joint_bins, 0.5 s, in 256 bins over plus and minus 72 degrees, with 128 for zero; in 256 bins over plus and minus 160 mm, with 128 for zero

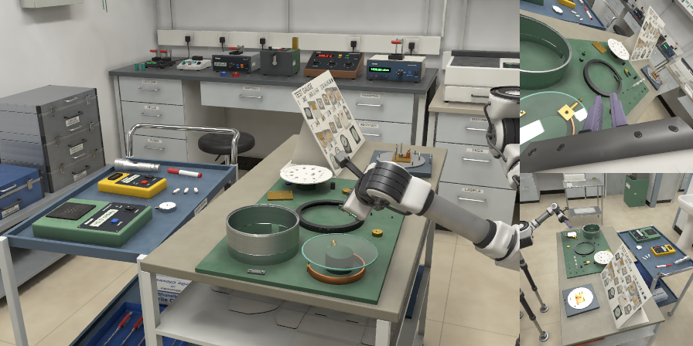R joints -109 64 66 105 54 92 7, 565 268 151, 43 -76 -49, -35 -64 69, 14. Torso joints 615. Base. Camera 341 1399 632, 34 -87 -35, -93 -36 -2

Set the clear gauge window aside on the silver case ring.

130 132 130 83 110 144 111 33 128 128 128 128
